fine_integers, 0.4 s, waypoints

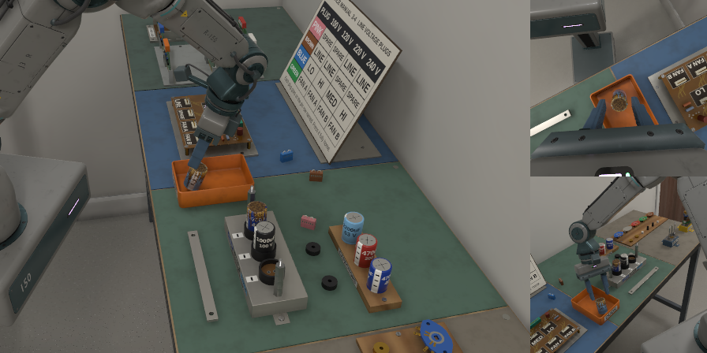R 389 242 938, -37 0 -93, 1 100 0, 46. Base. Camera 620 -697 1592, -8 80 -59, 99 14 4
38881,24187,93814,-120,-27638,12,4559,0,0,0

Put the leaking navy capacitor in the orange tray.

43171,19932,99424,-5301,-28380,-627,4559,1,0,1
